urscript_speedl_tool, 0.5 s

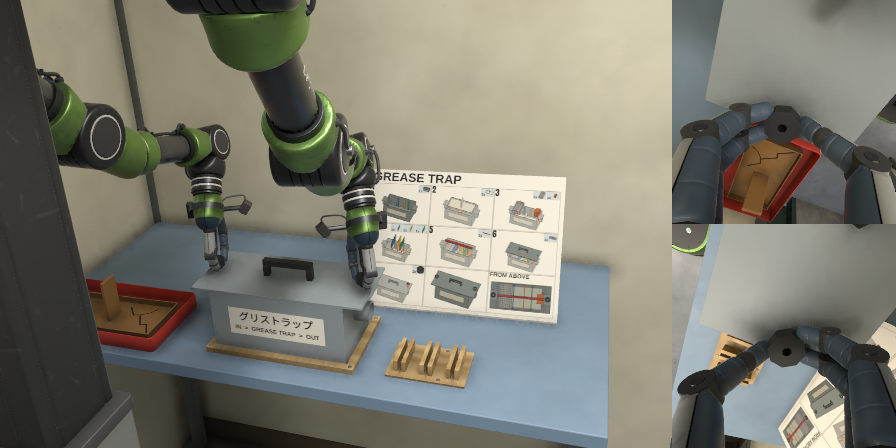R 14 670 1200, -1 100 6, -23 -6 97, 22, tips 0 -19 143, 12 20 146, -12 20 145. L -284 669 1305, 1 100 7, 0 7 -100, 22, tips 0 20 143, 12 -18 145, -12 -20 145. Base. Camera 831, -3 42 91, 100 6 0

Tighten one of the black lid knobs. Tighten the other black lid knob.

speedl(in_tool([0.001, 0.002, 0.000, 0.00, -0.12, 2.11]), a=5) # right
rq_move(241) # right
set_thumb([0.000, 0.000, 0.000]) # right
set_index([0.000, 0.000, 0.000]) # right
set_middle([0.000, 0.000, 0.000]) # right
speedl(in_tool([-0.002, -0.002, 0.001, 0.01, 0.11, 2.11]), a=5) # left
rq_move(241) # left
set_thumb([0.000, 0.000, 0.000]) # left
set_index([0.000, 0.000, 0.000]) # left
set_middle([0.000, 0.000, 0.000]) # left
set_base([0.000, 0.000, 0.002])
